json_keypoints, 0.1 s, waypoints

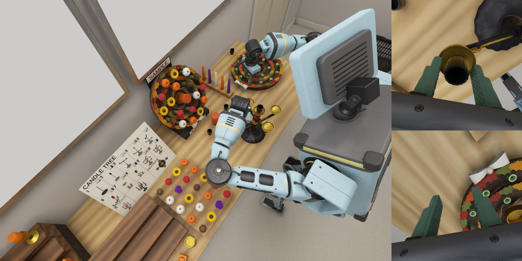R 570 -194 178, 0 1 -100, 90 -44 -1, 44. L 445 121 175, 0 0 -100, -83 -56 0, 43. Base. Camera 229 580 1113, 36 -30 -88, -78 -62 -11
{"right": {"points": [570.3, -194.6, 297.9, 540.9, -180.0, 178.1, 598.7, -208.0, 177.7]}, "left": {"points": [445.5, 121.1, 295.0, 419.4, 103.8, 175.0, 471.4, 139.2, 175.1]}, "base": [0.0, 0.0, 0.000]}

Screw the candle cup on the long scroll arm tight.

{"right": {"points": [570.0, -194.9, 298.1, 540.6, -179.8, 178.3, 598.4, -207.6, 177.8]}, "left": {"points": [446.0, 120.9, 295.5, 440.9, 90.1, 175.4, 450.3, 152.2, 175.6]}, "base": [-0.1, -0.3, 0.000]}
